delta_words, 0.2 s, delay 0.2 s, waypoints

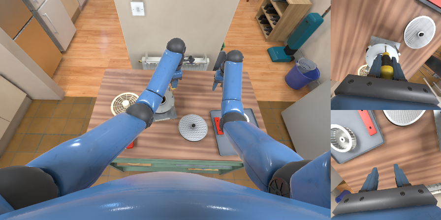R 312 702 538, 0 100 0, -98 0 17, 44. L 44 630 517, 0 100 0, 24 0 -97, 27. Base. Head -1 61. Camera 873, 0 87 49, 100 0 0

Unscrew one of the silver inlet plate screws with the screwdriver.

R right 0 tipaway 0 L up 7 near 1 cw 27 close 27 B500500500 E504497
